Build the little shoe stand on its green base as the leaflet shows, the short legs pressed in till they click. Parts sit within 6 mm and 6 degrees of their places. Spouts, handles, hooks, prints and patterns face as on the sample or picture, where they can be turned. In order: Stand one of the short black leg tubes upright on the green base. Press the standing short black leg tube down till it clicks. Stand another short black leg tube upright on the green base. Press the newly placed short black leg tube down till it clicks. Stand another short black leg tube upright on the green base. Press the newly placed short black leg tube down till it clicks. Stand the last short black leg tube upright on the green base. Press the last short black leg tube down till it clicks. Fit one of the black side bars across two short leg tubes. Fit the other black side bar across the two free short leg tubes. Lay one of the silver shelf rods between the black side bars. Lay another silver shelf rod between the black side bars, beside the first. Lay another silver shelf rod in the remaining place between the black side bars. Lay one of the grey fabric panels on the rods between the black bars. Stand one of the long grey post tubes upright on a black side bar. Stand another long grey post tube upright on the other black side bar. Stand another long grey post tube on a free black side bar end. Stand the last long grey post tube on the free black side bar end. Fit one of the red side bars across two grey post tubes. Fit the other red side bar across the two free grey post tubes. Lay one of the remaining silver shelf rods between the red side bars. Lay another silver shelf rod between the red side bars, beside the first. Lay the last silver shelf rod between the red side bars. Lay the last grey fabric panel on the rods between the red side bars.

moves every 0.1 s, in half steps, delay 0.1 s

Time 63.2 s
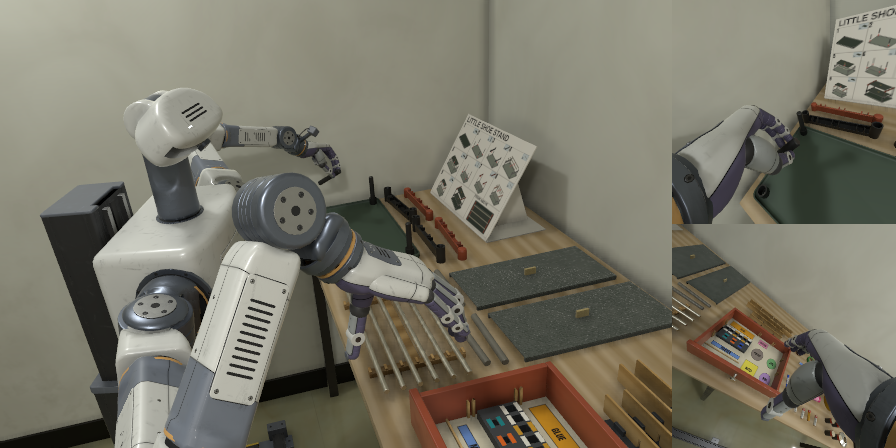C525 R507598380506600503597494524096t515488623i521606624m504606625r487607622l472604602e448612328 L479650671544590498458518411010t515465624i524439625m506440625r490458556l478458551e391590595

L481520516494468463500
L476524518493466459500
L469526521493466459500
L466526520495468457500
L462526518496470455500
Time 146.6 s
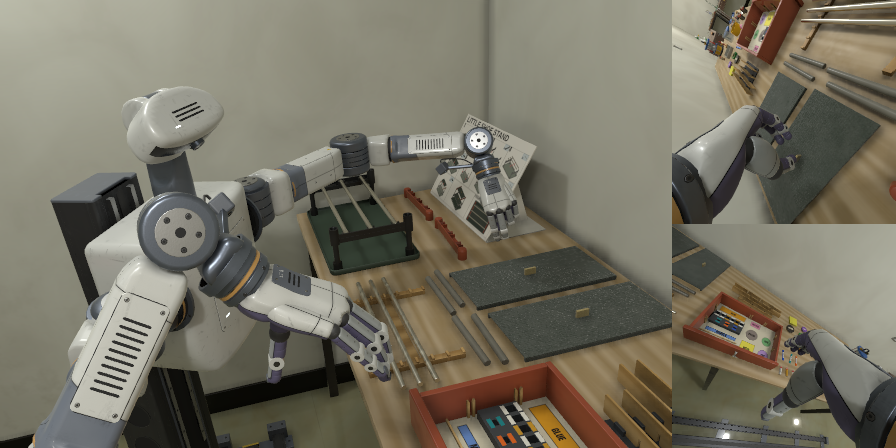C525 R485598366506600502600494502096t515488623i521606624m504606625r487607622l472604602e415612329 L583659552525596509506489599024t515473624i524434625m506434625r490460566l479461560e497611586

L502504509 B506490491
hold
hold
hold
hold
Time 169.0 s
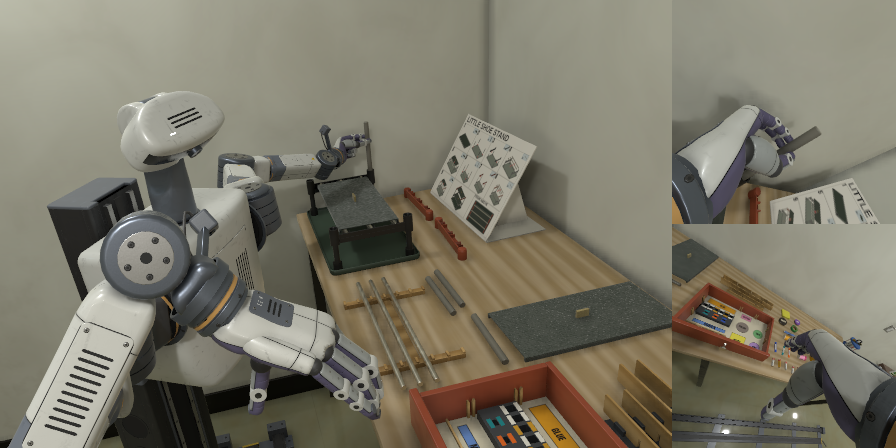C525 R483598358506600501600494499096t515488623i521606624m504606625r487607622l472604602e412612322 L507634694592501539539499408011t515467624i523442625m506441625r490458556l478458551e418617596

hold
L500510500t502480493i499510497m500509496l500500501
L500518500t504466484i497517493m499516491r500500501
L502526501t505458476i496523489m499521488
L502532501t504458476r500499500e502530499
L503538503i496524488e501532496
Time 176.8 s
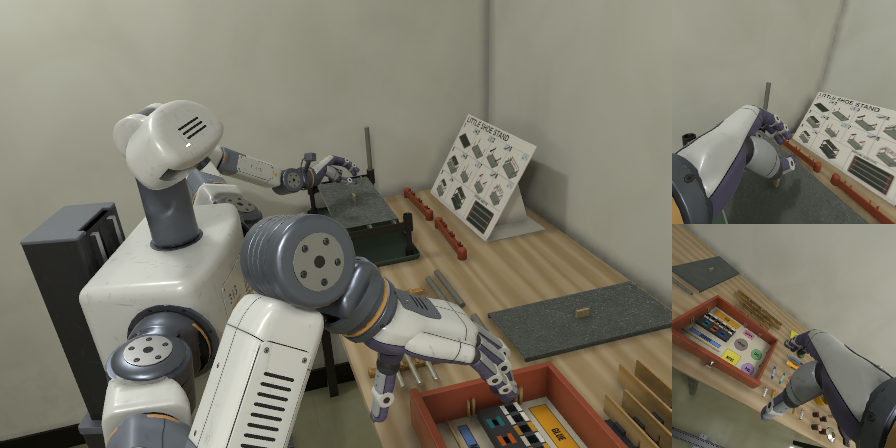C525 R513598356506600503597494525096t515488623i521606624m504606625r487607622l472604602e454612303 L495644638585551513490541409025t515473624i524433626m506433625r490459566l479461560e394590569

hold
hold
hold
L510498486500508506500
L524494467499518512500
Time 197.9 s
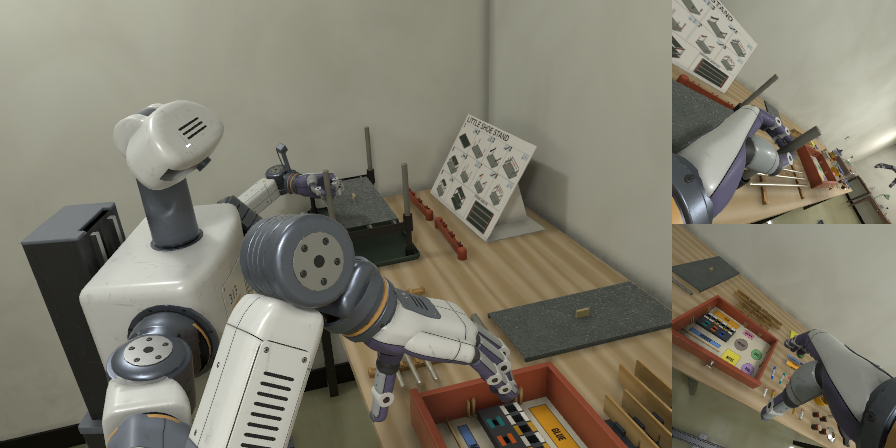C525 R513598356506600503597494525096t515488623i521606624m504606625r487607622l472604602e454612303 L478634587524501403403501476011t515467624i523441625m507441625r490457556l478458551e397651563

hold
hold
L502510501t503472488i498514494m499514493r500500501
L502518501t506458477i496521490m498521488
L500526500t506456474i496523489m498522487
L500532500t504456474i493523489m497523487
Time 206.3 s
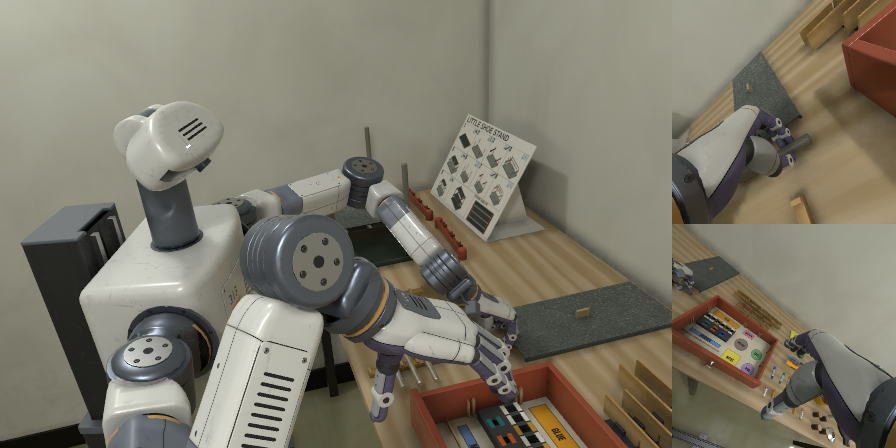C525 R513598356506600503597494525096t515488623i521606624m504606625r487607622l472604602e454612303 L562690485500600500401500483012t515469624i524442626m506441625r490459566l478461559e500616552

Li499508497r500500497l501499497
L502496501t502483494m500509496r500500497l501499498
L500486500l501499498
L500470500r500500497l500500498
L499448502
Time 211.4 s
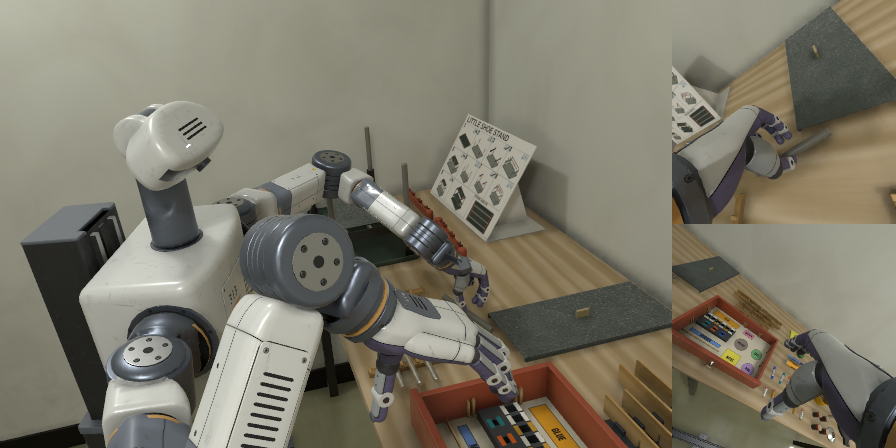C525 R513598356506600503597494525096t515488623i521606624m504606625r487607622l472604602e454612303 L555684517500600500412500452026t515473625i524433626m506433625r490460566l478461560e482615568

L500526500
L500520500
hold
hold
hold
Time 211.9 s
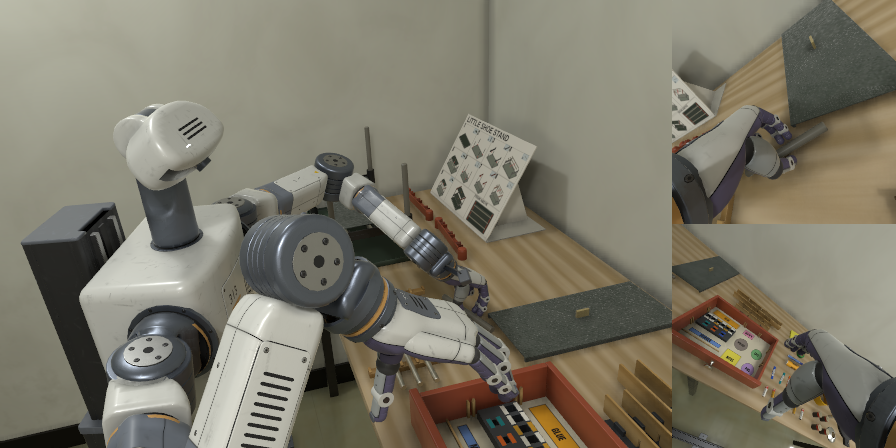C525 R513598356506600503597494525096t515488623i521606624m504606625r487607622l472604602e454612303 L555690517501600500412501452026t515473625i524433626m506433625r490460566l478461560e483617567

hold
Lt500494500i500506500m500505500
hold
Lt500493500i500507500m500505500
Lt500494500i500507500m500506500
Lt500494500i500507500m500505500
Lt500498499i500502499m500506500
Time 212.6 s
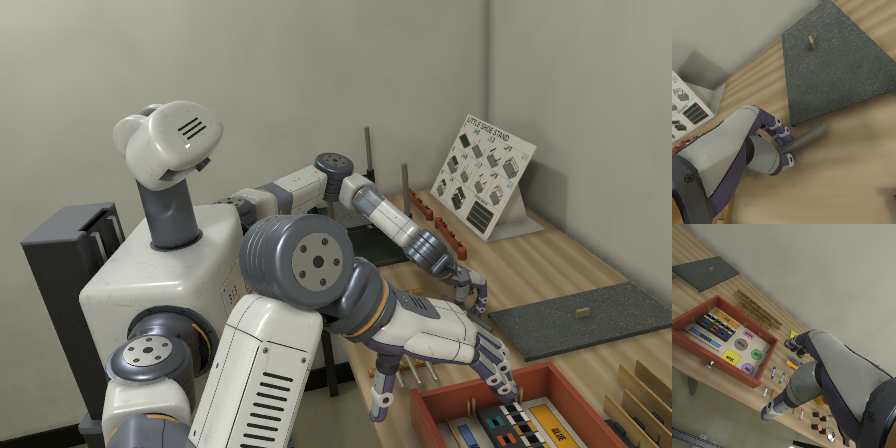C525 R513598356506600503597494525096t515488623i521606624m504606625r487607622l472604602e454612303 L555690517501600500412500452013t515468625i524440626m506440626r490460566l478461560e483617568

Lt500493498i499504498m500502499
Lt501486495i499507497m500504497r500500498l501500498
Lt502479493i498510497m500506496r500500497
Lt502479493m499508496l501500497
Lr500500497
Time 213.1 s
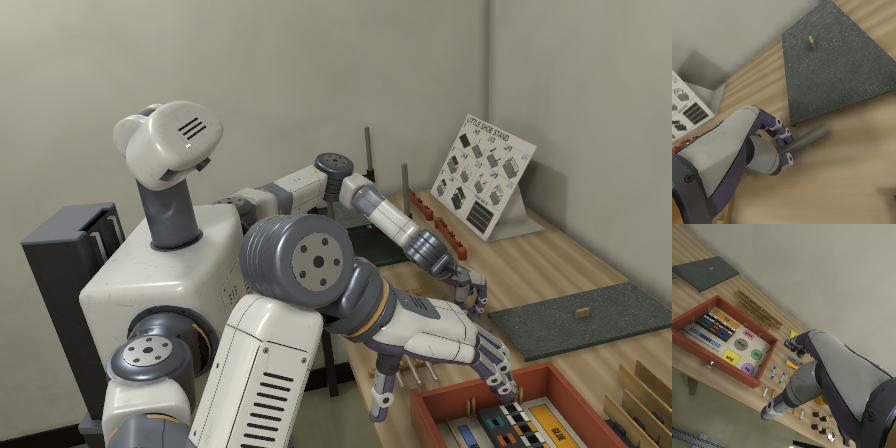C525 R513598356506600503597494525096t515488623i521606624m504606625r487607622l472604602e454612303 L555690517500600500412500452011t515467625i524442626m507441625r490460564l479461558e483617567

L500500500i498510496r500500497l501500497
L500496500r500500497
L500486500
L500470500502500501500r500500497l500500498
L499446502508498502500
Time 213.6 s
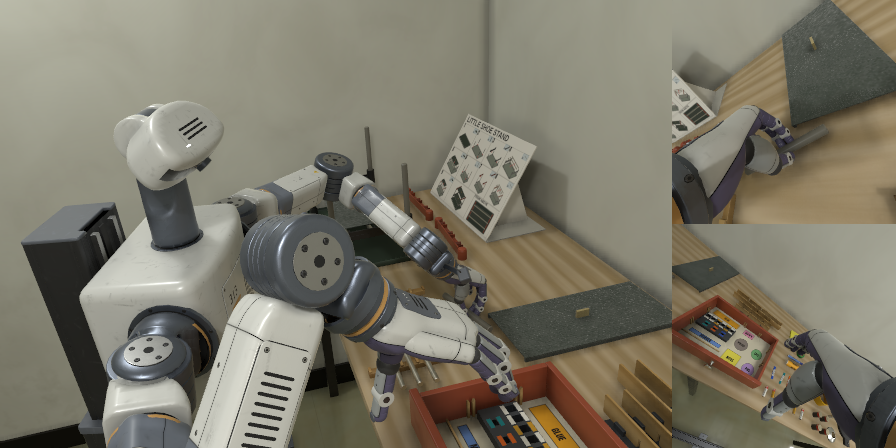C525 R513598356506600503597494525096t515488623i521606624m504606625r487607622l472604602e454612303 L555689517500600500412500452010t514467625i524442626m506441625r490460560l479461555e482617568

L499426504515496504500
L495406511523492506500r500499498l500499498
L490390520528492506500
L486378536531490502500e501452498
L480378549532492498500r499499499l500499499e488452505
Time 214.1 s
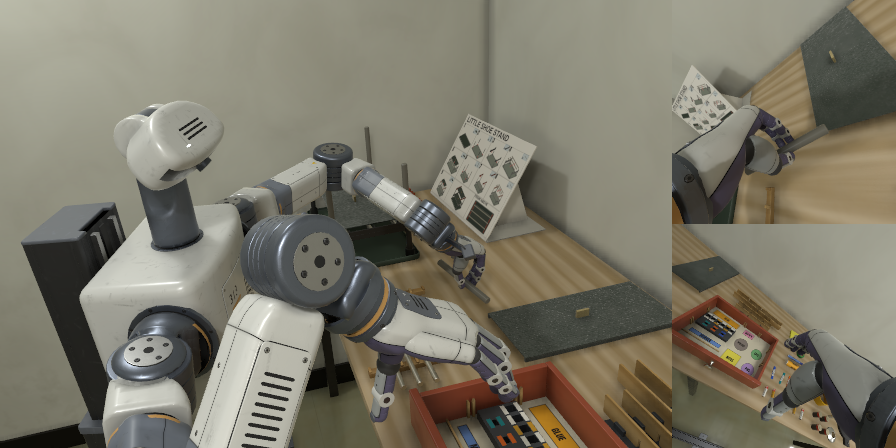C525 R513598356506600503597494525096t515488623i521606624m504606625r487607622l472604602e454612303 L554667521497599516415506448010t514467625i524442626m506441625r490459557l479460552e484610567

L473384561529492493500
L466388571525492490500
L461396581523492485500t503481494r500498499
L460402586520494481500
L454410593515496477500
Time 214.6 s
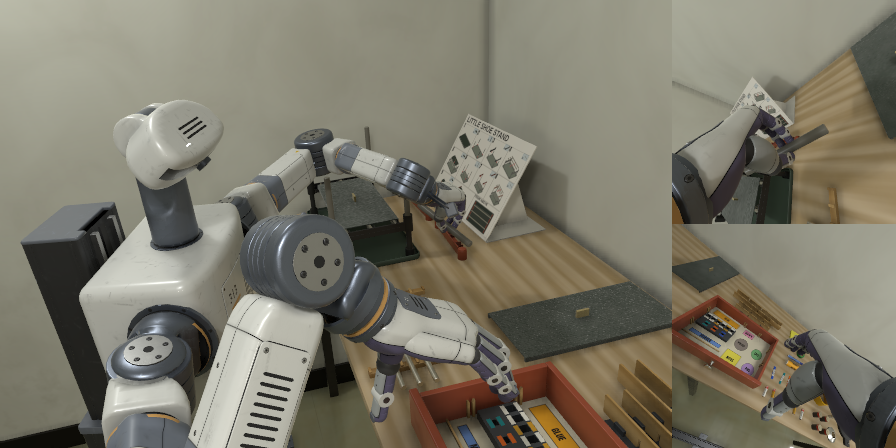C525 R513598356506600503597494525096t515488623i521606624m504606625r487607622l472604602e454612303 L546639538503593538420524446010t514467625i524442626m506441625r490458556l478459551e475602571

L450416598509496474500
L447424602507496469500
L444430605503494466500
L441436610500494463500
L438442612495494459500e361572507
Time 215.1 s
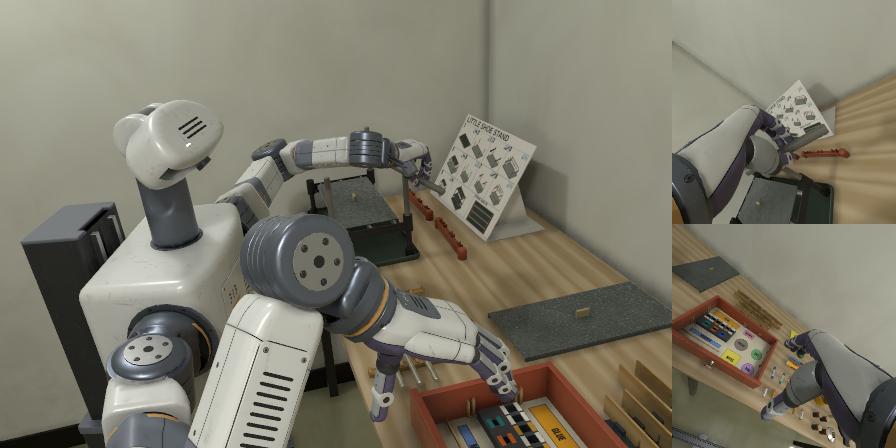C525 R513598356506600503597494525096t515488623i521606624m504606625r487607622l472604602e454612303 L534619563524587544431547445010t514467625i524442626m506441625r490457556l478459551e448608581

L433448614491494456500e363582493
L433454616488494453500e371586479
L430460618486492453500e384582468
L430466618483490450500e401582460
L428474617481488447500e419582455
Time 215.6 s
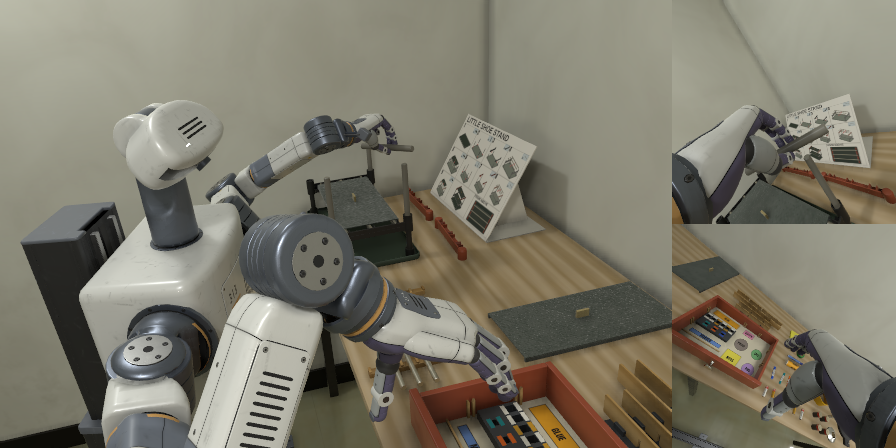C525 R513598356506600503597494525096t515488623i521606624m504606625r487607622l472604602e454612303 L518607592553575539456563436010t514467625i524442626m506441625r490457556l478459551e415627579

L429480615479488447500e440578454
L427486615476488446500e456574455
L430490609475486447500e476568460
L432496606475484449500e491562466
L433502602473484449500e504556472
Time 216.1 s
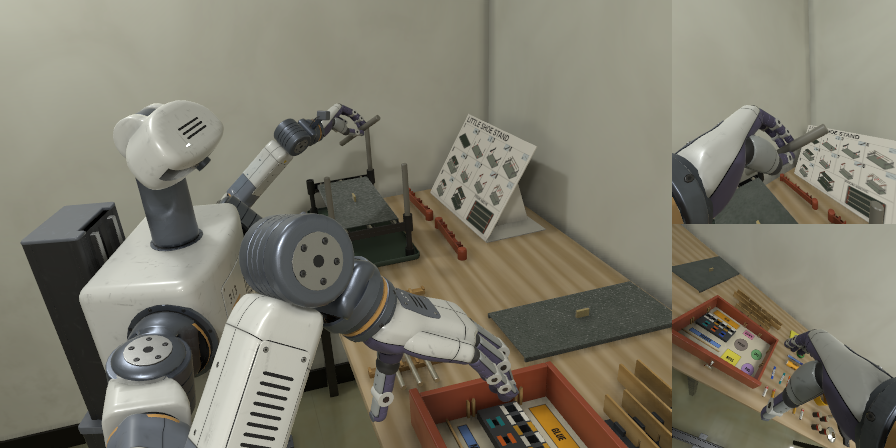C525 R513598356506600503597494525096t515488623i521606624m504606625r487607622l472604602e454612303 L501602619579552534493561421010t514467625i524442626m506441625r490457556l478459551e402646568

L433506602471484448500e513554475
L434510598472482451500e522546479
L434514596472482451500e531542486
L432520595470482450500e536538489
L434526596470480452500e537530494
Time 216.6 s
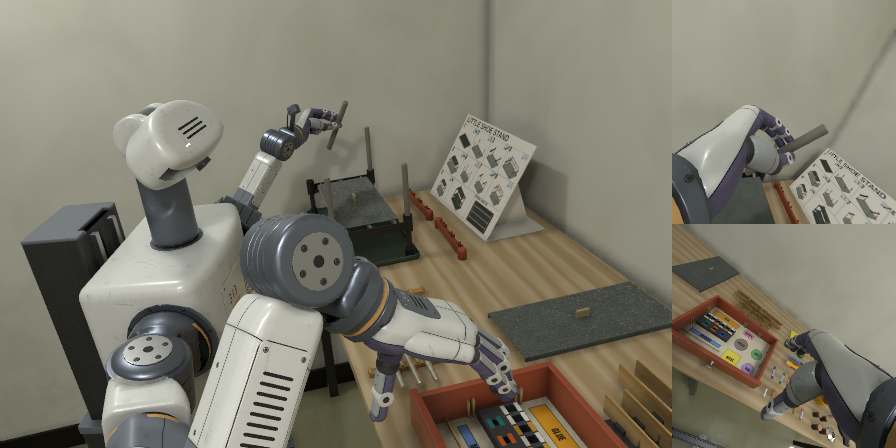C525 R513598356506600503597494525096t515488623i521606624m504606625r487607622l472604602e454612303 L485603644590523536527536411010t514467625i524442626m506441625r490457556l478459551e405658562

L432532595469480454500e519512499
L430540595471482461500
L428548596476484466500
L428558594485490479500
L432570589e479478507
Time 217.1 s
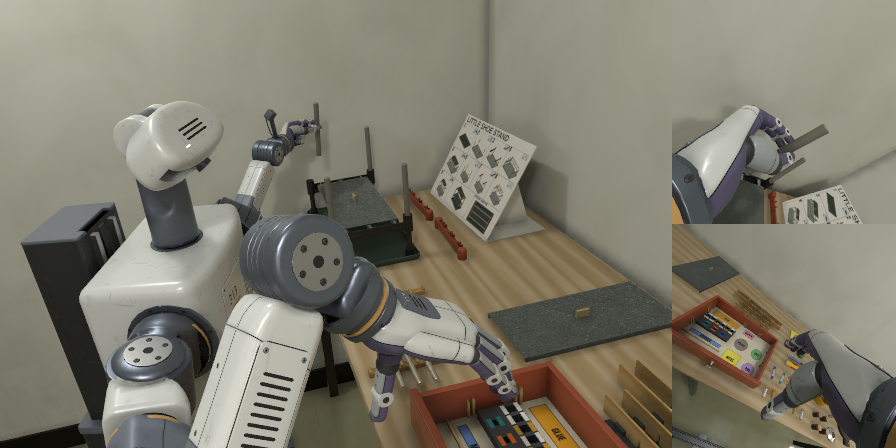C525 R513598356506600503597494525096t515488623i521606624m504606625r487607622l472604602e454612303 L467611668589501547547502411010t514467625i524442626m506441625r490457556l478459551e410661562

L442576573e472476505
L456578554e475480501
L473572532e480490499
L485560517
L494536507t504481494m500509496
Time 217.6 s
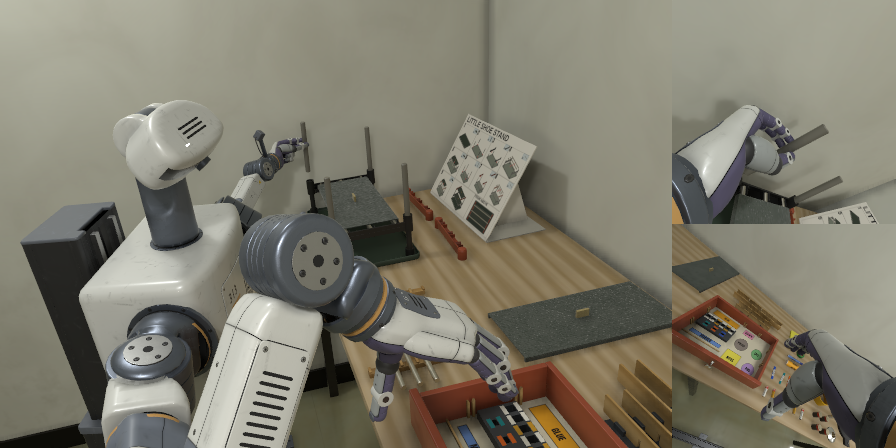C525 R513598356506600503597494525096t515488623i521606624m504606625r487607622l472604602e454612303 L456631683588500547547500412010t514467625i524442626m506441625r490457556l478459551e403656563

hold
hold
L502506499497500497500
L504514501493500494500
L504518501493500496500
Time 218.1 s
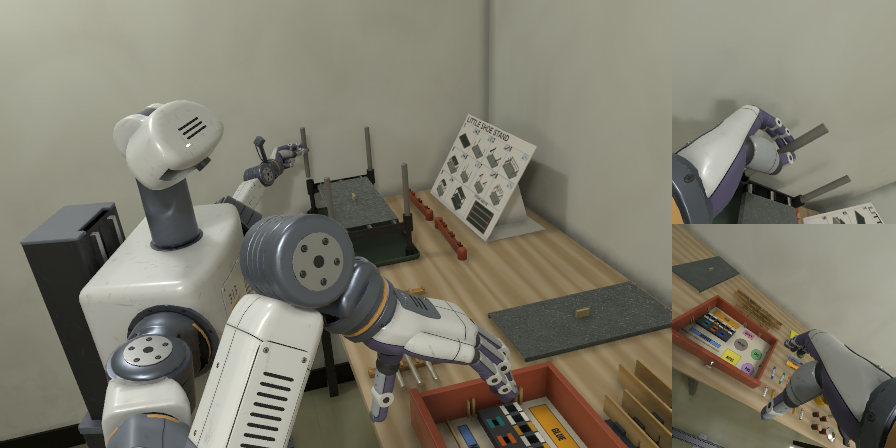C525 R513598356506600503597494525096t515488623i521606624m504606625r487607622l472604602e454612303 L456634683588500547547497412010t515467625i524442626m506441625r490457556l478459551e403657562

L502516501
L500512500
L498510499
hold
hold
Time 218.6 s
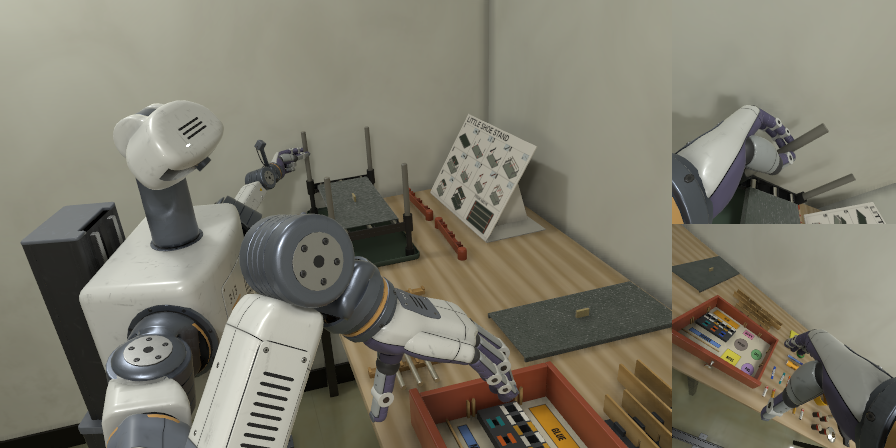C525 R513598356506600503597494525096t515488623i521606624m504606625r487607622l472604602e454612303 L456637683588500547547496412010t515467625i524442626m506441625r490457556l478459551e403657562

hold
L500510500t504476491i498513496m499511495
L500518500t506462481i496520491m499517490r500500501l500500501
L500526500t507454473i495525488m498522487
L499532502
L499538504t506454472i495526487m496522487r500500499l500500499
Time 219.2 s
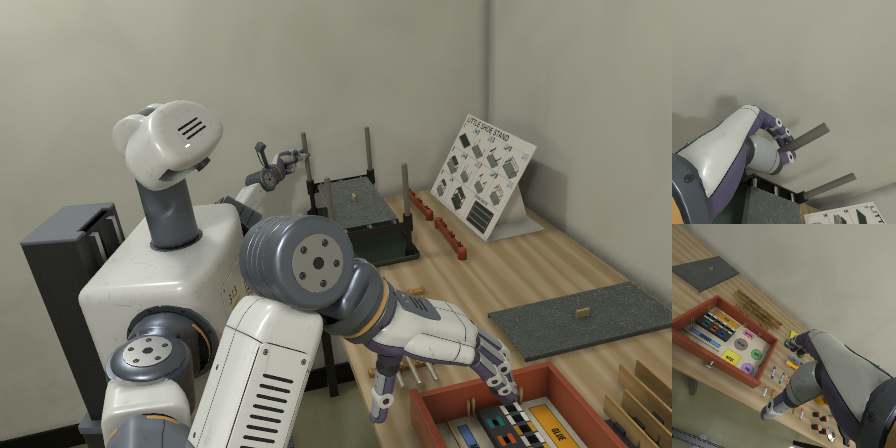C525 R513598355506600503597494525096t515488623i521606624m504606625r487607622l472604602e454612303 L456638683588499547547496412009t517466625i523442626m509441625r490457557l478459552e403657562

L497542503t505455473m496523487
L499546504e498508493
L499544504
L499538504
L499528504
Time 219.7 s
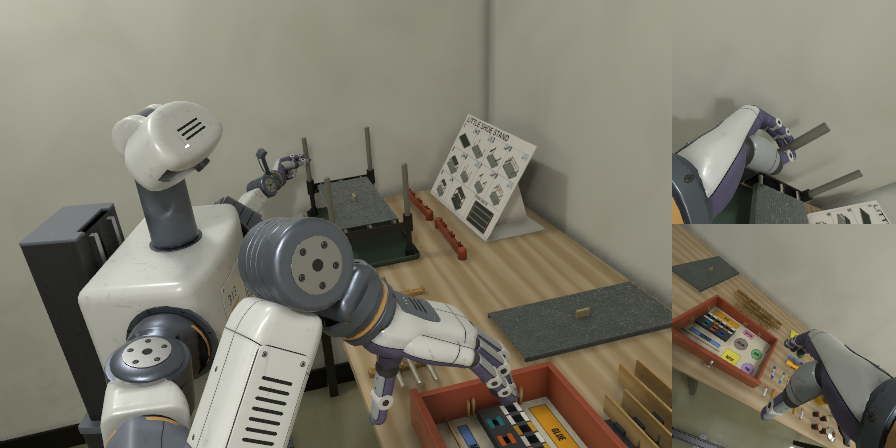C525 R513598355506600503597494525096t515488623i521606624m504606625r487607622l472604602e454612303 L456642682588498547547497412009t518465624i525442626m507441625r490457556l478459551e402658561

L499514504
L498500506
L498498506
hold
Lt505454472m498522487
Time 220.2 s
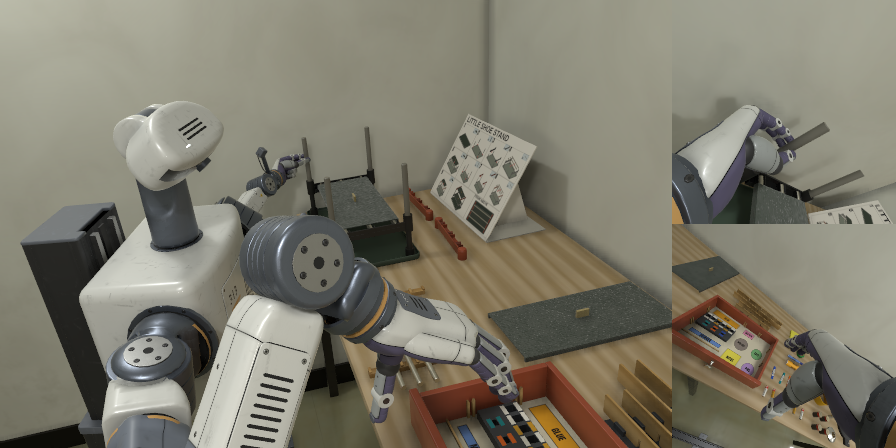C525 R513598356506600503597494525096t515488623i521606624m504606625r487607622l472604602e454612303 L456642683588500547547496412009t517465624i524442626m507441625r490457556l478459551e402658561

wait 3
L500500500t504463481i496520491m499517491
Lt501487496i499507498m500506498
L500498500t500501500i499499500m500499500
L500496500t499503500i499497500m499497500
Lt500504500i500495500m499495500
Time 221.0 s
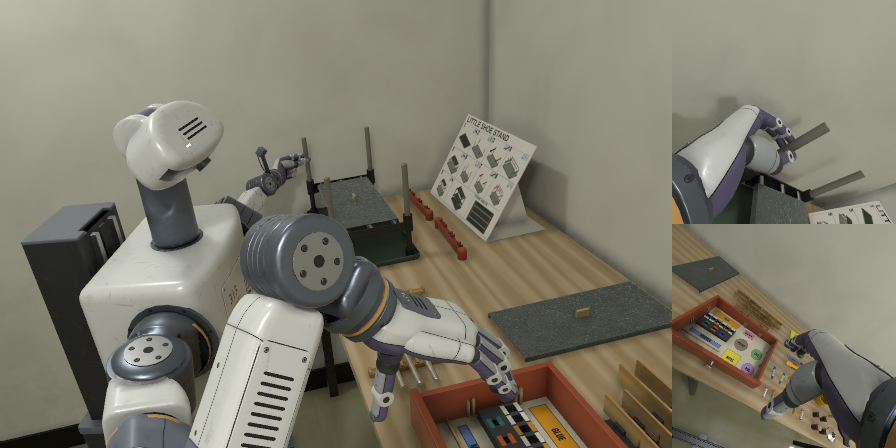C525 R513598356506600503597494525096t515488623i521606624m504606625r487607622l472604602e454612303 L456642683588500547547495412011t517467625i525441626m507440626r490457556l478459551e403658561

Lt499510499i500488499m500488499r500500503l501501504
L500498500i499490499m500491499r500501504l500501503
Lt499505500i499495500m500496500r500502507l501502506
Lr500501504l500501503
L495498496t499499500i500501500r500499504
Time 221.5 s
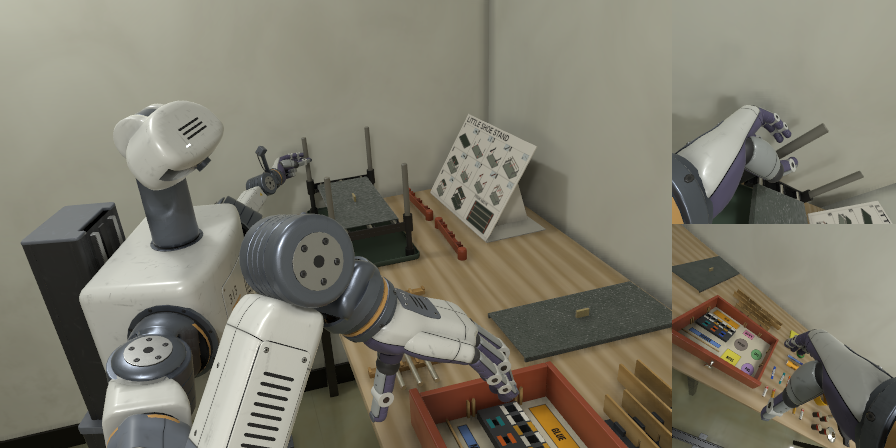C525 R513598356506600503597494525096t515488623i521606624m504606625r487607622l472604602e454612303 L456641683588500547547496412033t516477624i524430625m506429625r490458560l478460554e403658561

L486494492r500500502l500500502
L477492487r500500502
L473490484
L478492488r500501501l501500502
Lr500501501
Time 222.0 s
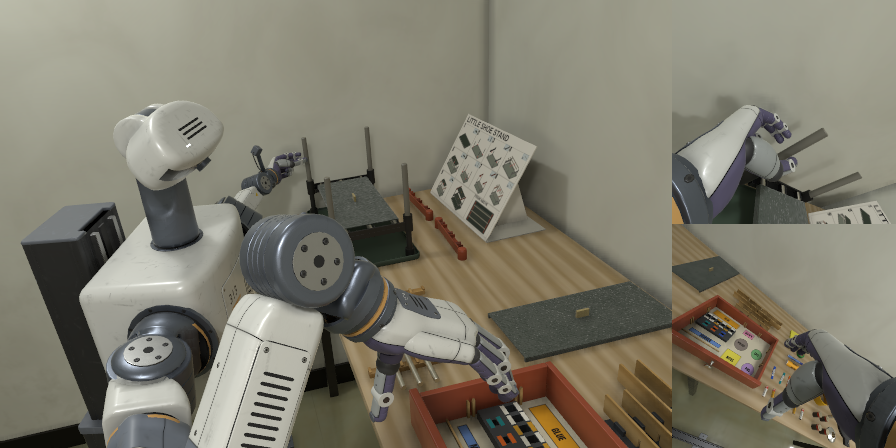C525 R513598356506600503597494525096t515488623i521606624m504606625r487607622l472604602e454612303 L451640680588500547547496412030t515476624i524431625m506431625r490459564l478461558e399658559

L498498499r500501501
hold
Lr500500501
hold
Lt500503501i499495501m500504498
Lt500514502i497483502m499517486
Lt500527501i494471500m499523470
